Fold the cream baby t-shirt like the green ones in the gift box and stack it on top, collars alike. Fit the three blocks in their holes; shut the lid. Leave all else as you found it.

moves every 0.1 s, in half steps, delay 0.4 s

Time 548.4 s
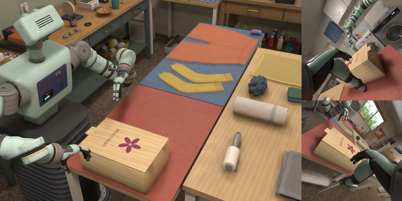C536 R431704443513598512573483566060t512503605i517576605m503576605e339660434 L459706546494590456512544589080t513511603i518412605m503410605e459733631

L523482518508502498500e516472505
L522484516508502498500e514478502
L518486513506502499500e513478504
L515486512506500499500e512478505
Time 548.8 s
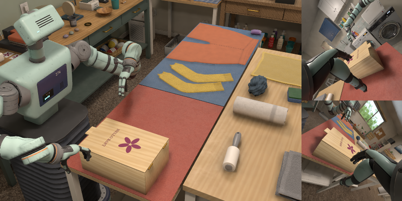C536 R431704443513598512573483566060t512503605i517576605m503576605e339660434 L465702550494593464515537592080t513511603i518412605m503410605e464724635

L511490508e508486503
Le502494499
hold
hold
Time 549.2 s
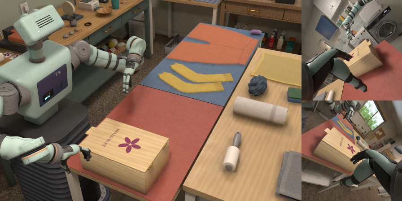C536 R431704443513598512573483566060t512503605i517576605m503576605e339660434 L469700553494595469516532594080t513511603i518412605m503410605e467718636

hold
hold
hold
L498498501
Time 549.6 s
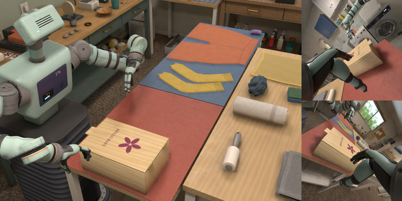C536 R431704443513598512573483566060t512503605i517576605m503576605e339660434 L470699553495595469516531594080t513511603i518412605m503410605e467718636

hold
L498498501
hold
hold
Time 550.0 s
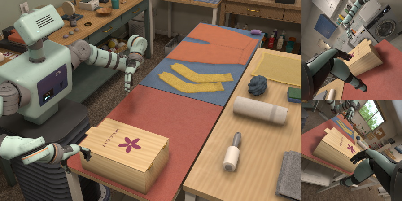C536 R431704443513598512573483566060t512503605i517576605m503576605e339660434 L470699553495595469516531594080t513511603i518412605m503410605e467718636

hold
hold
hold
hold
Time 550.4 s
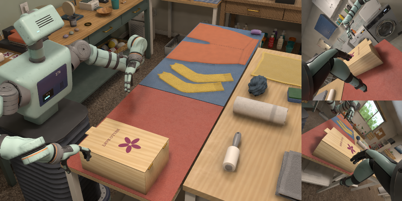C536 R431704443513598512573483566060t512503605i517576605m503576605e339660434 L470699553495595469516531594080t513511603i518412605m503410605e467718636

done
